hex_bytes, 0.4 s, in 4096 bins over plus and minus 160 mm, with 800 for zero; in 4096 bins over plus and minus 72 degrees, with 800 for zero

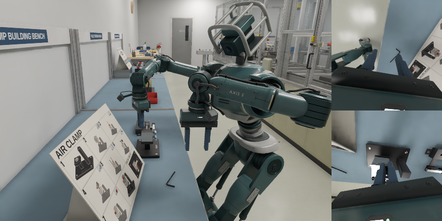R -112 388 1022, 2 100 0, -39 1 92, 8. L 101 337 694, -1 100 0, -100 -1 -5, 50. Base. Camera 517, 0 30 95, 100 0 0

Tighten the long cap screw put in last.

7DC8468007FC805CD1FFF8008008008008008008BD800800800
